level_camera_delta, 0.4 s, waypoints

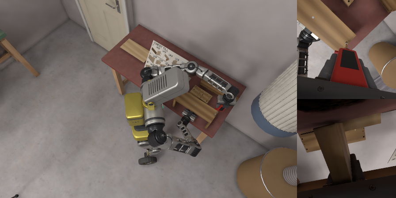R 367 1504 648, 62 0 78, -78 1 62, 18. L 483 1253 540, 0 100 0, 99 0 -14, 42. Base. Camera 1580, -2 90 43, 100 2 0

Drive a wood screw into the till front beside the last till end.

R500498500501499501482 L500507500500499500490 B500500500
